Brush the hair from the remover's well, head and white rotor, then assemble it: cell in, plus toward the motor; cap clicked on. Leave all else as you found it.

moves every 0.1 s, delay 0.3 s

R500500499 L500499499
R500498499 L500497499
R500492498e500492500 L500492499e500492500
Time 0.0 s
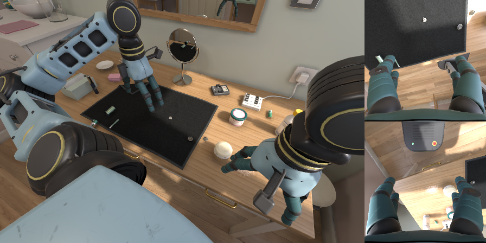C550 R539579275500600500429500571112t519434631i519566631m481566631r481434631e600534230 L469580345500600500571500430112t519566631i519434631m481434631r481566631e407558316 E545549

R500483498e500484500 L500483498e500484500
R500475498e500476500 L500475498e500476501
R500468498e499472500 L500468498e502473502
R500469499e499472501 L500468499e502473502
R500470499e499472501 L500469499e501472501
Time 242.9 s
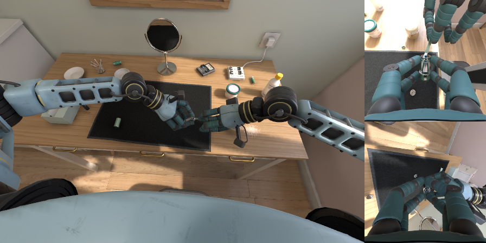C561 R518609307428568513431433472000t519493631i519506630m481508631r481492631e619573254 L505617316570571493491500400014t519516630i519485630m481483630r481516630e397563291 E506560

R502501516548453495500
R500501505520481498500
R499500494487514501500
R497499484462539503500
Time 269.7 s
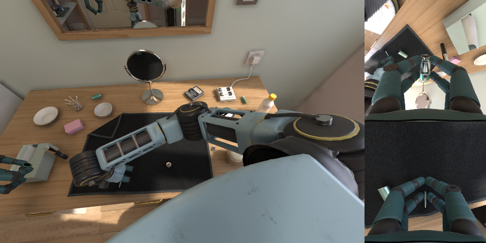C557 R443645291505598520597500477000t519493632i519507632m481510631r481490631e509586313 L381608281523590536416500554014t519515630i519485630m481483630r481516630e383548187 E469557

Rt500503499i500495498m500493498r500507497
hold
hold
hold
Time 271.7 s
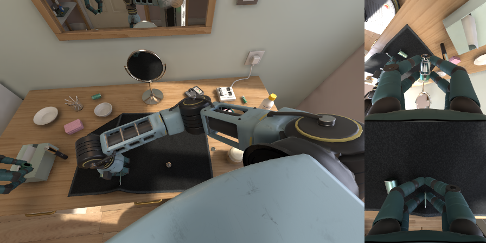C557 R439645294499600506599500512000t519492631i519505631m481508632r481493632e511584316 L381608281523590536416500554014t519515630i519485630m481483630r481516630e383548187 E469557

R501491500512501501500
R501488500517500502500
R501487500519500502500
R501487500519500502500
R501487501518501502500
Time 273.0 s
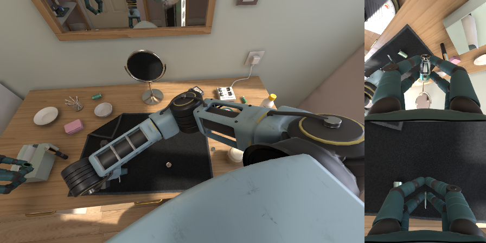C557 R438639295496593538599500511000t519493630i519506630m481508632r481493632e505579315 L381608281523590536416500554014t519515630i519485630m481483630r481516630e383548187 E469557

R500512498480500498500
R499512498478500498500
R499513498478500498500
R499512498479500498500
R499510499485500499500
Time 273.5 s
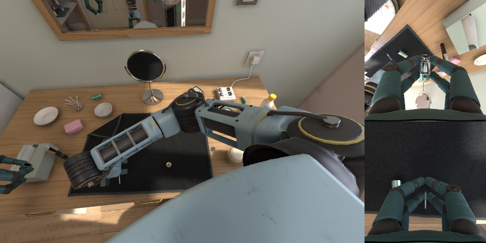C557 R438642294498597526599499512000t519493630i519506630m481508632r481493632e507580316 L381608281523590536416500554014t519515630i519485630m481483630r481516630e383548187 E469557

R500507499m500494497r500506497
R501504499t500498500i500501500m500498498r500502498
Rt500490500i500510500m500507499r500493499
Rt500486501i500515501m500513500r500488500
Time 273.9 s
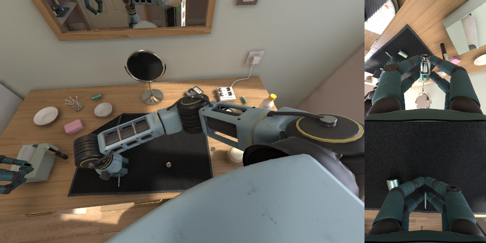C557 R438646293501600501599499512000t519493630i519506630m481508632r481493632e510583316 L381608281523590536416500554014t519515630i519485630m481483630r481516630e383548187 E469557

Ri500514501m500513500r500487500
Rm500508500r500492500
Rt500498500
Rt500500499i500501500
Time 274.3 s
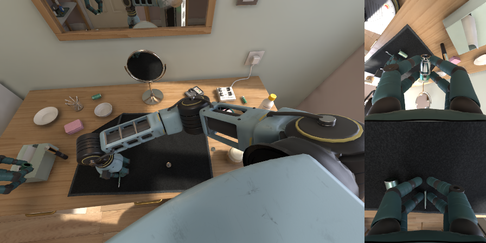C557 R437647293500600500599500512018t519482631i519516631m481515631r481485631e510583316 L381608281523590536416500554014t519515630i519485630m481483630r481516630e383548187 E469557

Rt500501500
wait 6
R502494500
R502487500
R501476500
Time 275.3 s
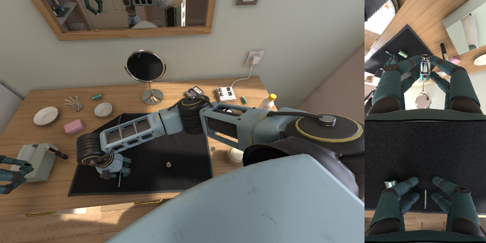C557 R437647293500600500599500512026t519479631i519522631m481521631r481479631e510583316 L381608281523590536416500554014t519515630i519485630m481483630r481516630e383548187 E469557

R501467499
R501460499
R501459499
R501470500
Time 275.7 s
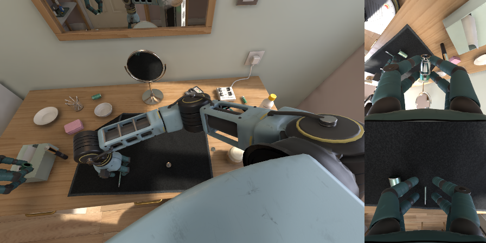C557 R438641293500600500599500512026t519479631i519522631m481521631r481479631e510581318 L381608281523590536416500554014t519515630i519485630m481483630r481516630e383548187 E469557

R502484500
hold
hold
R501499500
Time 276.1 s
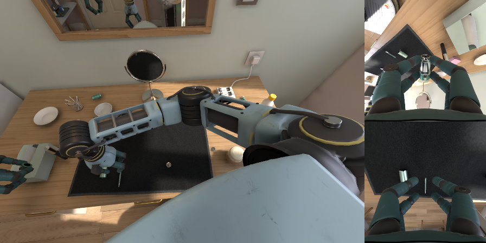C557 R437630293500600500599500512026t519479631i519522631m481521631r481479631e509577320 L381608281523590536416500554014t519515630i519485630m481483630r481516630e383548187 E469557

hold
Rt500497501i500502501m500502501r500497501
Rt500487503i500513503m500513503r500487503
Rt500471503i500529503m500529503r500471503
Rt500465500i500538500m500539500r500462500
Rt500469496i500533496m500534497r500467497
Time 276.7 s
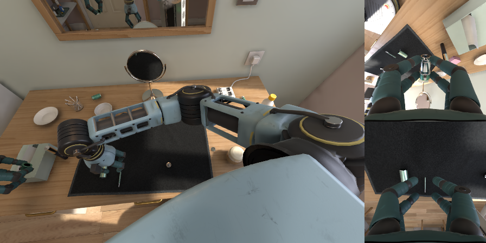C557 R438630293500600500599500512033t519475633i519525633m481524632r481476632e509577320 L381608281523590536416500554014t519515630i519485630m481483630r481516630e383548187 E469557

Ri500520496m500521496
hold
Rr500496499
hold
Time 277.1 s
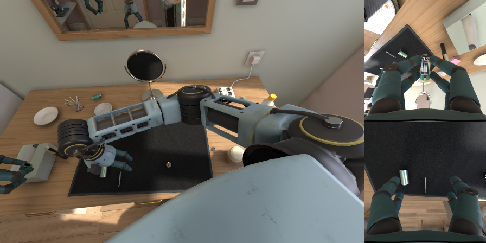C557 R438630293500600500599500512105t519439632i519560633m481560633r481440633e509577320 L381608281523590536416500554014t519515630i519485630m481483630r481516630e383548187 E469557

R502493500t500513500i500489500m500488500r500512500
R502481500r500512500
R513475507500507500500t500512500i500489500m500489500r500511500
R533478518499519500500t500512498i500490499m500489499r500510499e528503518
R551487529499530499500t500512493i500490500m500489499r500511499e548510524
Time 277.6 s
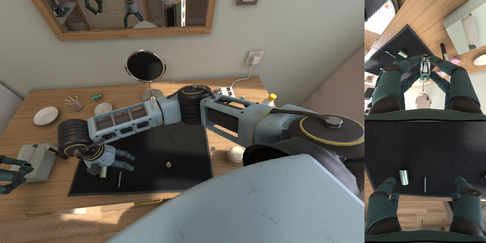C557 R438629293500600500599500512102t519442631i519560632m481560632r481440632e509576320 L381608281523590536416500554014t519515630i519485630m481483630r481516630e383548187 E469557

R563495537499537499500t500514487i500490495m500489493r500511494e560505528
R567499540499540498500t500516483i500489488m500487486r500513487e566499527
R569502540499541498500t500513487i500483483m500484483r500516483
R568502539499541498500t500510491i500485485m500486486r500514486
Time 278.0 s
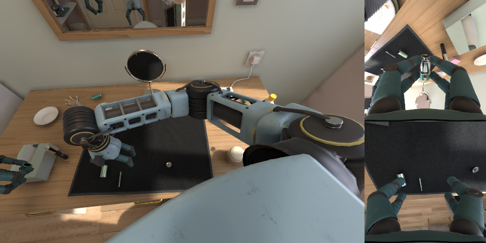C557 R446622298500600499600500495076t519456629i519549631m481548631r481452631e517577326 L381608281523590536416501554014t519515630i519485630m481483630r481516630e384548187 E469557

R568502539499541498500t500509495i500489488m500490489r500510489
R569502539499540498500t500502498i500492492m500491494r500508493
R569502540499540498500t500503499i500492496m500493497r500507496
R569502540499541498500t500503499i500499500m500499500r500501500
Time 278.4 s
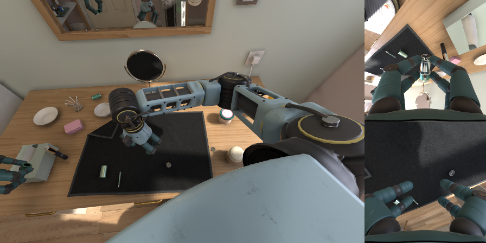C557 R467622311500600498587499450042t519473611i519531617m481530615r481469616e540577333 L381608281523590536416500554014t519515630i519485630m481483630r481516630e383548187 E469557

R569502540499541498500t500502500i500498499m500498499r500501499
R569502540499541497500t500501499i500497498m500497498r500503498
R569502540499541497500t500500501i500497499m500498499r500503499
R568502539500540497500r500502500 L507500502500501500500
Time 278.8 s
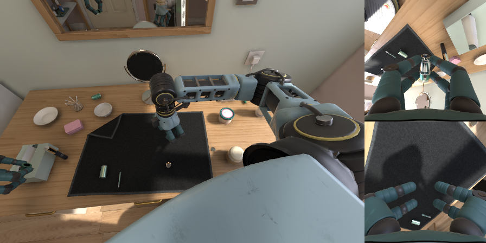C557 R492623326500600497550497413028t519479609i519523610m481523610r481477610e572572331 L381608281523590536416500554014t519515630i519485630m481483630r481516630e383548187 E469557

R568501539500540497500 L517503507500503500500
R567501539500540497500 L532507515501505500500
R567501540500540497500t500500499 L548511523502508499500
R567501540500540497500 L559513529502510498500e491502533
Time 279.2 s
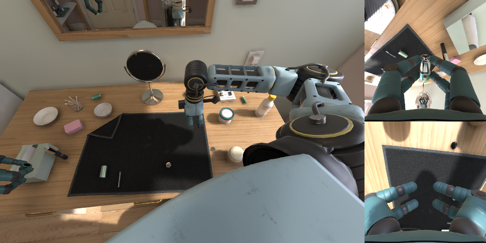C557 R513625333500600495510495401025t519479609i519521609m481521609r481479609e588566320 L382609276524590536416501554014t519515630i519485630m481483630r481516630e384549182 E469557

R568501539499540497500 L565514532502512498500e492504540
R567501539500540497500 L566514532502512498500e493504544
R567501539500540497500 L567515532502512498500
R567502539500540496500 L567515532503512497500
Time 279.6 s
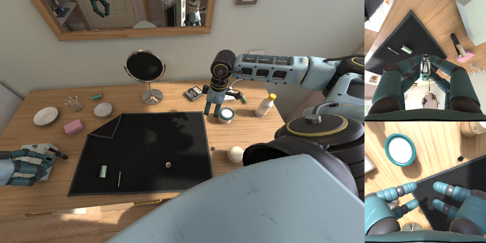C557 R538626348501600494458495409025t519479609i519520609m481521609r481479609e601552311 L399613284528590534422501562014t519515630i519485630m481483630r481516630e381550192 E469557

R567501539500540496500 L567515532503512497500
R555501532500533497500 L555512526502510498500
R534500519500521498500 L535507516
hold
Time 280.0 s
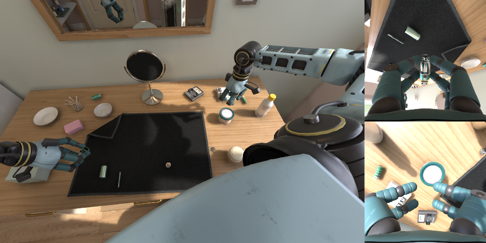C557 R558626360501600492425496434025t519479609i519520609m481521609r481479609e604548308 L418618294534589532430501571014t519515630i519485630m481483630r481516630e380552204 E469557

L504500500501501499500
hold
hold
hold
